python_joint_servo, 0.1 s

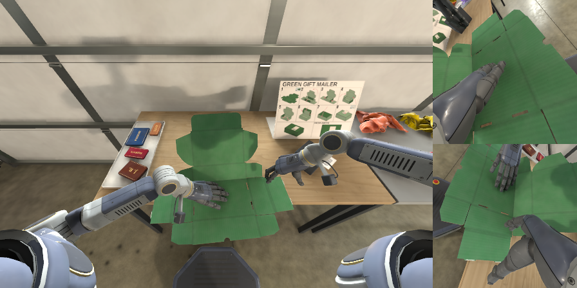R joints 71 97 -111 105 114 -52 -54, 383 -262 870, -7 -20 -98, 25 94 -21, 96, tips 15 -12 123, 24 106 124, 6 106 125, -10 41 66, -22 39 60. L joints 59 48 -108 113 54 -65 -17, 327 61 779, -3 12 -99, -25 96 13, 33, tips 56 -104 75, 27 -144 96, 4 -158 95, -18 -146 96, -40 -123 85. Torso joints 543. Base. Head 0 49. Camera 109 0 1401, 66 0 -75, 0 -100 0
right.servo_j([1.239, 1.701, -1.935, 1.834, 1.991, -0.909, -0.935])
right.gripper.move(0.096)
right.move_thumb(0.015, -0.012, 0.123)
right.move_index(0.024, 0.106, 0.124)
right.move_middle(0.006, 0.106, 0.125)
right.move_ring(-0.010, 0.041, 0.066)
right.move_little(-0.022, 0.039, 0.060)
left.servo_j([1.022, 0.843, -1.877, 1.978, 0.938, -1.129, -0.295])
left.gripper.move(0.033)
left.move_thumb(0.056, -0.104, 0.075)
left.move_index(0.027, -0.144, 0.096)
left.move_middle(0.004, -0.158, 0.095)
left.move_ring(-0.018, -0.146, 0.096)
left.move_little(-0.040, -0.123, 0.085)
torso.move(0.543)
base.move(0.000, 0.000, 0.000)
head.move(0.001, 0.852)

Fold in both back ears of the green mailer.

right.servo_j([1.159, 1.654, -1.892, 1.580, 2.078, -1.099, -1.188])
right.move_thumb(0.015, -0.013, 0.122)
right.move_little(-0.021, 0.039, 0.059)
left.servo_j([0.999, 0.847, -1.868, 1.965, 0.936, -1.151, -0.284])
left.gripper.move(0.030)
left.move_middle(0.005, -0.154, 0.102)
left.move_ring(-0.017, -0.145, 0.097)
head.move(0.002, 0.851)
